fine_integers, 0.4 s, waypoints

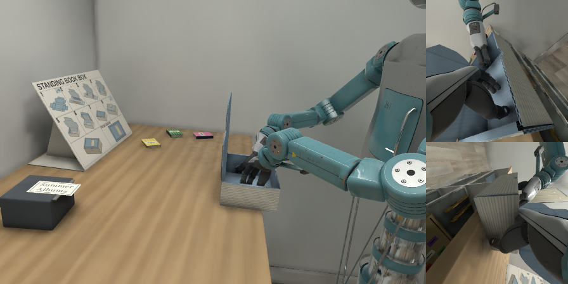R 519 -125 19, 66 1 -75, 10 99 11, 5, tips 15 42 123, 21 61 124, 5 62 125. L 499 42 19, 25 3 -97, -22 98 -3, 45, tips 15 -18 124, 21 -77 126, 4 -78 125. Base. Camera 601 870 439, 2 -95 -32, -100 -5 8
51885,-12539,1914,1676,24112,822,462,1541,4191,12250,2110,6065,12364,451,6240,12493,49868,4174,1857,-3204,28701,-22,4497,1506,-1774,12403,2073,-7734,12562,378,-7808,12525,0,0,0

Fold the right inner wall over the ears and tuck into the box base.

51954,-12229,-314,1504,23698,829,0,1585,4917,12109,2060,6050,12365,450,5837,12287,49735,4602,608,-3190,28832,145,5401,1852,-852,12491,2272,-7726,12541,374,-7803,12529,5,10,3
